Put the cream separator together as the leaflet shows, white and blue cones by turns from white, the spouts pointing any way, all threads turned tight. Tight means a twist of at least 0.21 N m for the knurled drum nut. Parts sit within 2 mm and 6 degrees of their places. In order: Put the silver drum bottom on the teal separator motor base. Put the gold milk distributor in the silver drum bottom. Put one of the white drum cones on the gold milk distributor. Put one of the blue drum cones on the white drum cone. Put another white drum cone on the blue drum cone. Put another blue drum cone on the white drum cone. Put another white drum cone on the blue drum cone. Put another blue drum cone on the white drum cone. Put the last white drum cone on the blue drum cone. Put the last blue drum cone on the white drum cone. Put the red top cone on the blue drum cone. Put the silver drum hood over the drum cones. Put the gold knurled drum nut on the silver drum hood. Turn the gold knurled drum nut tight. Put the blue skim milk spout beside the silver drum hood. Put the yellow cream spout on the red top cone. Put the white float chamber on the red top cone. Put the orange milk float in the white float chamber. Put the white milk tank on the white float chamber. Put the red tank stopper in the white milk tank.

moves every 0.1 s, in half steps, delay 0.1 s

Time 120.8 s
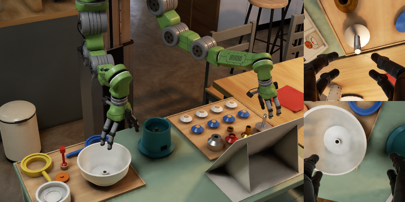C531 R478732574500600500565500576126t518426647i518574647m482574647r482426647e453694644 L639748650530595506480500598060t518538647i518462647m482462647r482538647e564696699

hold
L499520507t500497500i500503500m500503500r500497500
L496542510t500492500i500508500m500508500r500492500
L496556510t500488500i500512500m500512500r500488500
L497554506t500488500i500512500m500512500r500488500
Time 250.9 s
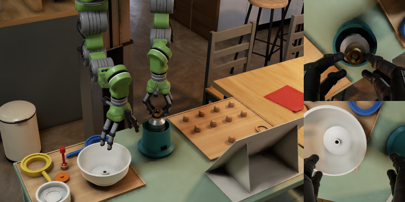C531 R477732574500600500565500576126t518426647i518574647m482574647r482426647e454697642 L513731620500600500400500509037t518526647i518473647m482475646r482525646e514686695

L483498501500394500500
L483500498500384500500m500499500r500501500
L487500493500384500500
L488500492500384500500e496512483
L490498488499382499500e495502485
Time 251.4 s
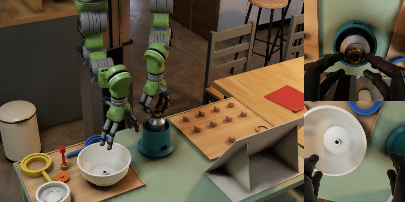C531 R477732574500600500565500576126t518426647i518574647m482574647r482426647e454697642 L509732619500600501434501425037t518526647i518473647m482474646r482526646e512691692

L494498486499384499500e498498485
L498498485499384501500e499496483
L502498486499382501500e501498482
L507498487500382500500e502500483
L509498490500384500500e504502484
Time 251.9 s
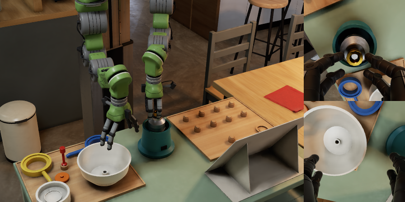C531 R477732574500600500565500576126t518426647i518574647m482574647r482426647e454698642 L508732614500600500538500407037t518526647i518473647m482474646r482526646e512690688

L511498491500384500500
L514498494499384499500e505502488
L517498496499382499500e508496494
L518500501500382500500e508498497
L520500505500382500500e508502500
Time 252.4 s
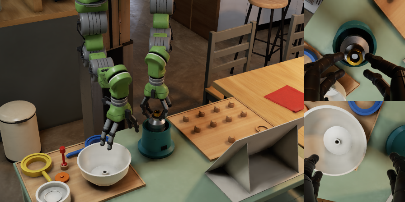C531 R477732574500600500565500576126t518426647i518574647m482574647r482426647e454697642 L512732611500600500600500503037t518526647i518473647m482474646r482526646e514690686

L517498508500384500500e509500502
L515498511500384500500e506502508
L513498515499384499500e507504510
L511498518499384499500e506504511
L506498520500384500500e503502514
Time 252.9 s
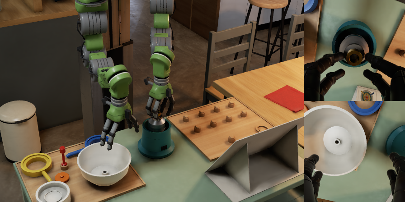C531 R477732574500600500565500576126t518426647i518574647m482574647r482426647e454697642 L516731613500600500553500585037t518526647i518473647m482474646r482526646e515691688

L504498520499382501500
L499500521500382500500
L498500517500410500500
L498498509500456500500
hold
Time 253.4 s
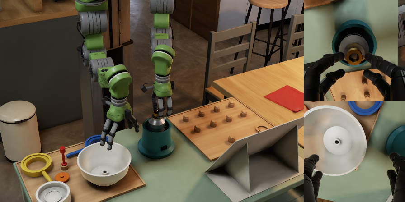C531 R477732574500600500565500576126t518426647i518574647m482574647r482426647e454697642 L516732618500600500461500592037t518526647i518473647m482474646r482526646e515695690

hold
hold
Lt500495500i500506500m500505500r500495500
Li500511500m500510500r500490500
Lt500495500i500505500m500506500r500494500
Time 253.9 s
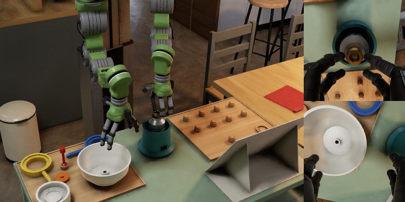C531 R477732574500600500565500576126t518426647i518574647m482574647r482426647e454697642 L516731618500600500460500592027t518522647i518479647m482480646r482520646e515695690

Lt500495500i500506500m500505500r500495500
Lt500497500i500500499m500503500r500497500
Lt500496498i500508497m500506498r500495498
Lt500492497i500515495m500511496r500489496
Lt500489495i500520493m500514494r500486494
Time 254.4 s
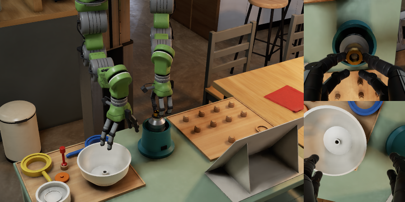C531 R477732574500600500565500576126t518426647i518574647m482574647r482426647e454697642 L516732618500600500460500592024t518520646i518480647m482487645r482513645e515695690

L500498503500506500500t500489496i500519493
L501498501500518500500t500488496i500519493
L501498496500546500500r500495499
L501498490500582500500
L500498489500606500500
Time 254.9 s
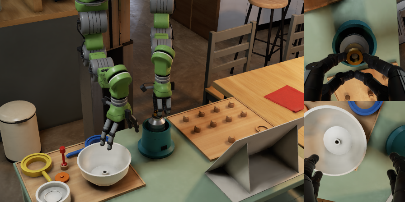C531 R477732574500600500565500576126t518426647i518574647m482574647r482426647e454697643 L517732616500600500494500600023t518519646i518481646m482494642r482506643e515693689

L497498486499614501500
L492498488499614501500
L490498491500614500500
L487498493500616500500
L486498495500616500500
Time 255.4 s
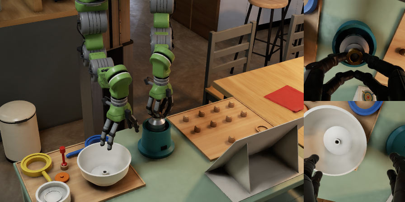C531 R477732574500600500565500576126t518426647i518574647m482574647r482426647e454697643 L514732612500600501585500552023t518519646i518481646m482493642r482506643e515687687

L484498499499614501500
L483498504499614501500e494492500
L483498506499614499500e493500502
L483498509499614499500e492504503
L486498512500614500500e495500506
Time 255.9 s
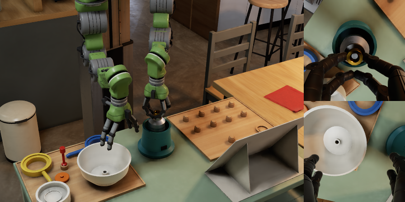C531 R477732574500600500565500576126t518426647i518574647m482574647r482426647e454697643 L510732612500600500587500450023t518520646i518481646m482493642r482506643e513685688

L488498516500616500500e498500509
L491498519500616500500e498504511
L495498520500614500500e499504513
L498498520500614500500e499502513
L502498521500616500500e502502513
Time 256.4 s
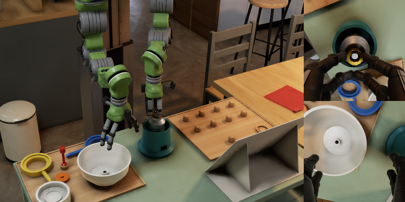C531 R477732574500600500564500576126t518426647i518574647m482574647r482426647e454697642 L508732616500600500497500400023t518520647i518481647m482493642r482506643e512686692

Re500502497 L506498520500616500500e503500511
Re500504497 L511498518500614500500e503498511
L512498516500614500500e505500510
L515498514500614500500e506504505
L516500509500616500500
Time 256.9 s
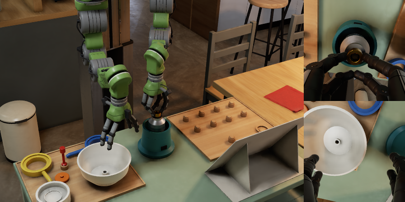C531 R477732574500600500565500576126t518426647i518574647m482574647r482426647e454697642 L510732620499600500410500455023t518520647i518481646m482493642r482506643e513687695

L517498505499616499500e507496501
L514498505499588499500
L506498503500542500500
L501498501500512500500
L500498503
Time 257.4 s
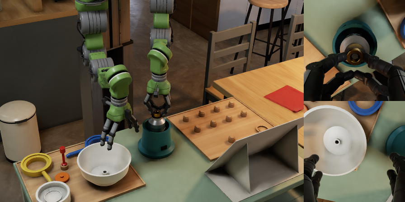C531 R477732574500600500565500576126t518426647i518574647m482574647r482426647e454697642 L513732620500600500401500517023t518520647i518481647m482493642r482506643e514685696

hold
Lt500493498i500509497m500502499r500498499
Lt500501500i500501500m500501500r500499500
Li500499500m500499500r500501500
Lt500501500i500499500m500498500r500502500
Lt500502500i500498500m500498500r500503500
Lt500503500i500498500m500497500r500503500
Lt500506500i500494500m500488502r500513502
Lt500504500i500495500m500486503r500515503
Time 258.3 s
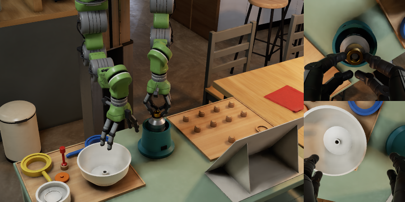C531 R477732574500600500565500576126t518426647i518574647m482574647r482426647e454697642 L513732620500600500401500516030t518524647i518478647m482490643r482510643e514686696

Lt500501500m500488503r500513503
Lm500492502r500508502
L497498503500474500500
L489500503500428500500
L483500501500396500500
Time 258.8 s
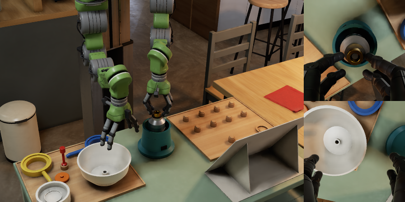C531 R477732574500600500565500576126t518426647i518574647m482574647r482426647e454697642 L512732620500600500400500492037t518526647i518473647m482475646r482525647e514687696

L481500497500386500500r500501500
L486498492500384500500
L488498492500384500500e495510482
L491498489500384500500e496502483
L494498486500384500500e498500482
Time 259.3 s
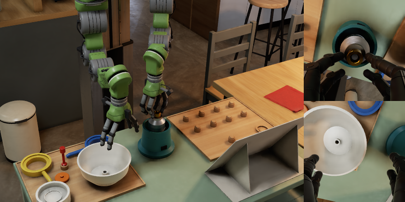C531 R477732574500600500565500576126t518426647i518574647m482574647r482426647e454698642 L508732618500600500451500413037t518526647i518473647m482474646r482526647e512691692

L497498486500384500500e499498480
L501498487500384500500
L507498487499384499500e502502483
L509498487499386499500e505496486
L512498490499386501500
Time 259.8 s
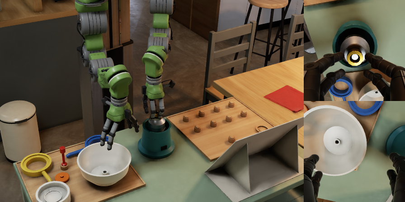C531 R477732574500600500565500576126t518426647i518574647m482574647r482426647e454697642 L509732613500600500555500416037t518526647i518473647m482474646r482526647e512691687

L514500494499384501500e507504490
L517498496499384499500e505496494
L518498501500384500500e506496497
L517500505500384500500e510502498
L517498508500384500500e507502501
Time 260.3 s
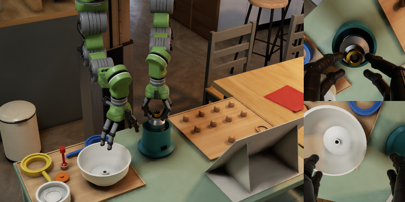C531 R477732574500600500564500576126t518426647i518574647m482574647r482426647e454697642 L513732611500600500598500520037t518526647i518473647m482474646r482526647e514691686

L516498512500384500500e507502504
L515498514500384500500e506502508
L512498516500384500500e507502510
L508500518500384500500e505502513
L504498520500386500500
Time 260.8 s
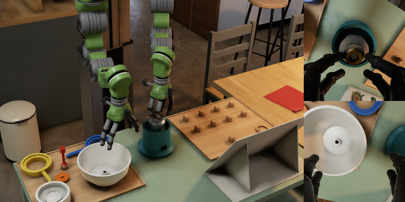C531 R477732574500600500565500576126t518426647i518574647m482574647r482426647e454697642 L516732614500600500537500593037t518526647i518473647m482474646r482526647e516692689

L499498521500386500500
L498498517500410500500
L498500509500456500500
hold
hold
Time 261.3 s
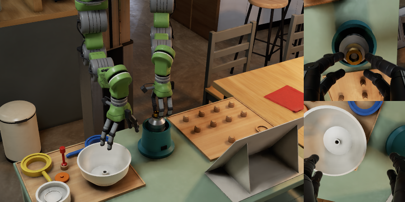C531 R477732574500600500565500576126t518426647i518574647m482574647r482426647e454697642 L516732617500600500465500594037t518526647i518473647m482474646r482526647e515696690

hold
Lt500494500i500506500m500505501r500494500
Lm500510501r500490500
Lt500494500i500506500m500505500r500495500
Lt500499500i500506500m500506500r500495500
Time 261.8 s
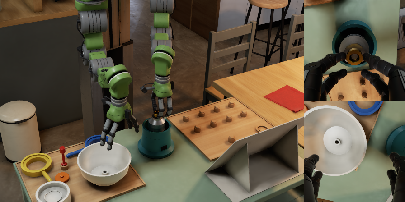C531 R477732574500600500565500576126t518426647i518574647m482574647r482426647e454697642 L516732617500600500465500594028t518521647i518478647m482481647r482519647e515696690

Lt500496498i500506498m500505498r500496498
Lt500491497i500512496m500511496r500490497
Lt500487495i500518493m500515494r500486494
hold
L500498503500506500500t500486495i500519493r500492497
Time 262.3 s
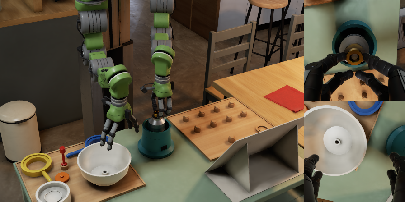C531 R477732574500600500565500576126t518426647i518574647m482574647r482426647e454697642 L516732617500600500465500594025t518520646i518479647m482494642r482507642e515696690

L501498501500518500500
L501498496500544500500t500487496
L501498490500582500500
L500498489500606500500
L497498486500612500500
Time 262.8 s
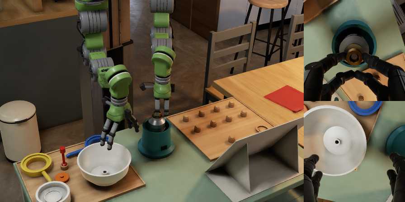C531 R477732574500600500565500576126t518426647i518574647m482574647r482426647e454697642 L517732615500600501521499598025t518520647i518479647m482494642r482507642e516692688

L492498488499612501500
L490498491499614501500
L487498493499614499500
L484498496499614499500
L484498499499612501500
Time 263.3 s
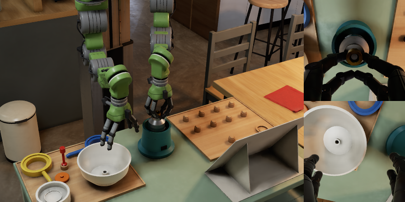C531 R477732574500600500565500576126t518426647i518574647m482574647r482426647e454697643 L513732611500600500598500519025t518520647i518479647m482494642r482507642e514686687

L483498504499612501500
L483498506500614500500e493492502
L483498509500614500500e493500502
L485498513500614500500e495504506
L488498516500612500500e496502510
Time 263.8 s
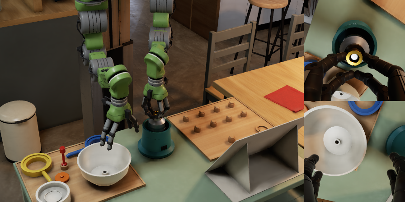C531 R477732574500600500565500576126t518426647i518574647m482574647r482426647e454697643 L509732612500600500572500430025t518520647i518479647m482494642r482507642e512685689

L491498519500612500500e498502511
L495498520500614500500e499506513
L498500520500614500500e499506513
L502500521500614500500e501500514
L505498521500614500500e503498514
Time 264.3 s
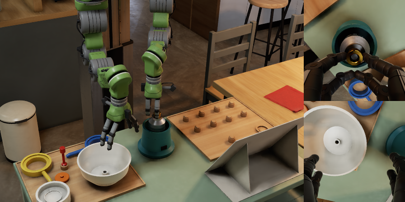C531 R477732574500600500564500576126t518426647i518574647m482574647r482426647e454697643 L508732617500600500474500403025t518520647i518479647m482494642r482507642e512686693

L509500519500614500500
L512500516500614500500e505502510
L515500514500614500500e506508505
L516500509500614500500e507506501
L517498505500612500500e507496501
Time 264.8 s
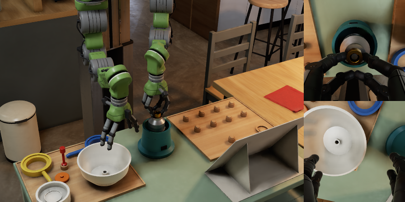C531 R477732574500600500565500576126t518426647i518574647m482574647r482426647e454697642 L511733620500600500403500477025t518520647i518479647m482494642r482507642e513686696

L514498505500588500500e506496500
L507498504500544500500e503498497
Le500500497
hold
hold
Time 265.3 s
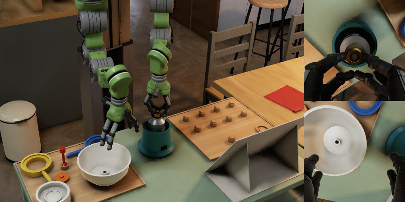C531 R477732574500600500565500576126t518426647i518574647m482574647r482426647e454697642 L513733620500600500401500517025t518520647i518479647m482494642r482507642e514686696

Lt500493498i500510497m500502499r500498499
Lt500501500i500501500m500501500r500499500
Li500499500m500499500r500501500
Lt500501500i500498500m500498500r500502500
Lt500502500i500498500m500498500r500502500
L500500503t500503500i500497500m500497500r500503500
Lt500506499i500494499m500487502r500512502
Lt500503499i500497499m500485503r500514503
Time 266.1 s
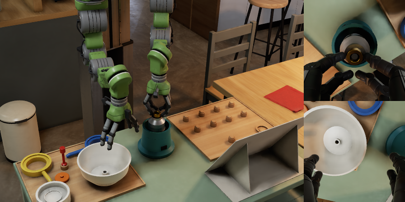C531 R477732574500600500564500576126t518426647i518574647m482574647r482426647e454697642 L513733620500600500401500517035t518526647i518474647m482488643r482512643e514686696

Lm500487503r500513503
Lm500492502
L496498502500474500500r500504501
L489498503500428500500
L485498502500394500500
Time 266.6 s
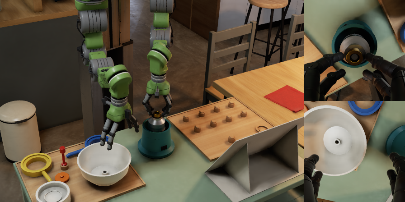C531 R477732574500600500565500576126t518426647i518574647m482574647r482426647e454697642 L512733620500600500400500492038t518527646i518473646m482475646r482525646e514687695

L483500498500384500500m500499500r500501500
L486500492500384500500
L488498489500384500500e495512482
L491498489500384500500e495504482
L494498486499382499500e496500483
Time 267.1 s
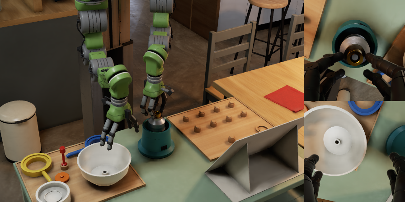C531 R477732574500600500565500576126t518426647i518574647m482574647r482426647e454697642 L508733618499600501462500408038t518527646i518473646m482474647r482526646e512692691

L498498485499382499500e498496482
L502498486500384500500
L507498487500384500500e503502481
L509498487500384500500e504498484
L511498491500384500500
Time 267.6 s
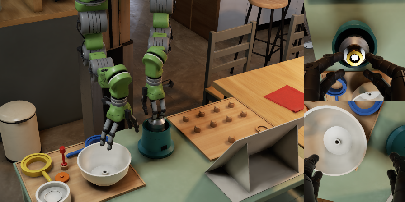C531 R477732574500600500565500576126t518426647i518574647m482574647r482426647e454697642 L509733613500600501565500424038t518527646i518473646m482474647r482526646e512691687

L515500495499382499500e505504491
L517498496497382500500e507496498
L517498502499384501500e507498498
L517498505500384500500e507502498
L517500508500384500500e506502503
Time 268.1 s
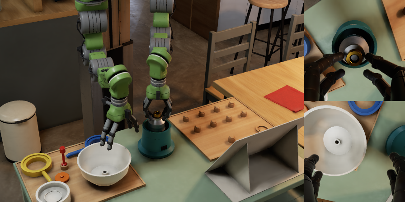C531 R477732574500600500565500576126t518426647i518574647m482574647r482426647e454697642 L513733612500600500597500523038t518527646i518473646m482474647r482526646e514692686

L517498511500382500500e509502505
L513498515500382500500e506502508
L511498518500384500500e506502511
L506498520500384500500e505502513
L502498521500384500500
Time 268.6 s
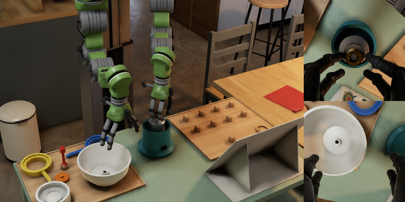C531 R477732574500600500564500576126t518426647i518574647m482574647r482426647e454697643 L517733615500600500523500597038t518527646i518473646m482474647r482526646e516693689

L498498520500384500500
L496500516500410500500
L499500507500456500500
hold
L502498504
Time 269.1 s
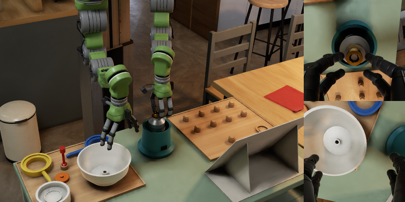C531 R477732574500600500565500576126t518426647i518574647m482574647r482426647e454697642 L516733617500600500461500592038t518527646i518473646m482474647r482526646e515697690

hold
hold
Lt500495500i500505500m500505500r500495500
Lt500489500i500511500m500510500r500490500
L499496501t500498499i500504499m500504499r500496499
Lt500495498i500510497m500510497r500490497
